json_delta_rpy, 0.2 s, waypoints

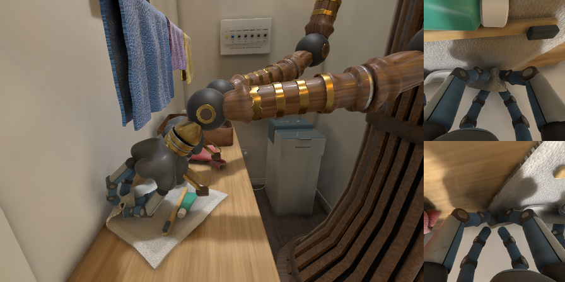R 714 53 898, 67 0 -74, 61 57 55, 30, tips 0 -25 179, 25 0 179, 0 25 179, -24 0 179. L 744 227 902, 68 0 -73, -42 82 -40, 34, tips 0 27 179, 26 0 179, 0 -27 179, -26 0 179. Base. Camera 534 632 1202, 3 -93 -36, -100 -2 -3

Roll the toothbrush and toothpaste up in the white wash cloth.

{"right": {"position": {"x": 0.0, "y": 0.5, "z": 3.0}, "grip": 0.18, "thumb": {"thumb_x": 0.0, "thumb_y": -2.0, "thumb_z": 0.0}, "index": {"index_x": 2.0, "index_y": 0.0, "index_z": 0.0}, "middle": {"middle_x": 0.0, "middle_y": 2.0, "middle_z": 0.0}, "ring": {"ring_x": -2.0, "ring_y": 0.0, "ring_z": 0.0}}, "left": {"position": {"x": 0.3, "y": -0.5, "z": 1.9}, "grip": 0.20, "thumb": {"thumb_x": 0.0, "thumb_y": 2.0, "thumb_z": 0.0}, "index": {"index_x": 3.7, "index_y": 0.0, "index_z": -0.1}, "middle": {"middle_x": 0.0, "middle_y": -2.0, "middle_z": 0.0}, "ring": {"ring_x": -2.0, "ring_y": 0.0, "ring_z": 0.0}}, "base": {"forward": -0.1, "left": 0.0, "turn_left": 0.0}}
